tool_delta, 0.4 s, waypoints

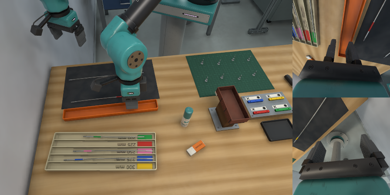R -282 474 586, 0 100 0, -93 0 37, 94. L -46 540 349, 1 99 -16, -7 16 99, 29. Camera 605, 0 83 56, 100 0 0

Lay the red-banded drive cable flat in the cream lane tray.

R500500500 L512563508484499497500
